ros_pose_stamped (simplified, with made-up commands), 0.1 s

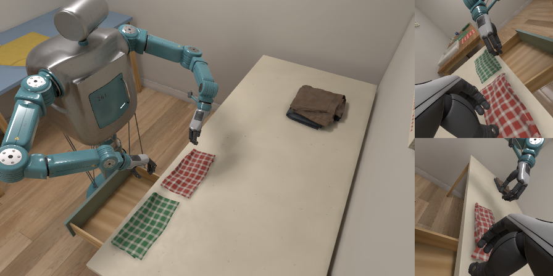R 421 -158 877, 5 7 -100, 44 89 8, 29, tips 15 25 125, 21 68 126, 4 69 125. L 522 90 922, -1 0 -100, -18 98 0, 29, tips 15 -25 124, 21 -69 125, 4 -69 126. Base. Camera 1034 -691 1852, -36 61 -71, 86 51 0
right_pose: {position: {x: 0.4214, y: -0.1584, z: 0.8765}, orientation: {x: 0.228, y: 0.973, z: 0.040, w: 0.016}}
right_gripper: {position: 0.0288}
right_thumb: {thumb_x: 0.0148, thumb_y: 0.0248, thumb_z: 0.1247}
right_index: {index_x: 0.0209, index_y: 0.0685, index_z: 0.1257}
right_middle: {middle_x: 0.0041, middle_y: 0.0687, middle_z: 0.1250}
left_pose: {position: {x: 0.5217, y: 0.0898, z: 0.9220}, orientation: {x: 0.091, y: -0.996, z: 0.001, w: 0.003}}
left_gripper: {position: 0.0295}
left_thumb: {thumb_x: 0.0149, thumb_y: -0.0249, thumb_z: 0.1242}
left_index: {index_x: 0.0207, index_y: -0.0693, index_z: 0.1253}
left_middle: {middle_x: 0.0041, middle_y: -0.0694, middle_z: 0.1256}
base: {forward: 0.0000, left: 0.0000, turn_left: 0.000}

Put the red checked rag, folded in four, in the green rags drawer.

right_pose: {position: {x: 0.4449, y: -0.1278, z: 0.8885}, orientation: {x: 0.166, y: 0.986, z: 0.024, w: 0.010}}
right_thumb: {thumb_x: 0.0152, thumb_y: 0.0248, thumb_z: 0.1246}
right_index: {index_x: 0.0209, index_y: 0.0693, index_z: 0.1253}
left_pose: {position: {x: 0.5219, y: 0.0901, z: 0.9219}, orientation: {x: 0.091, y: -0.996, z: 0.001, w: 0.004}}
left_gripper: {position: 0.0294}
left_index: {index_x: 0.0207, index_y: -0.0695, index_z: 0.1255}
left_middle: {middle_x: 0.0041, middle_y: -0.0693, middle_z: 0.1256}
base: {forward: 0.0000, left: -0.0002, turn_left: 0.000}
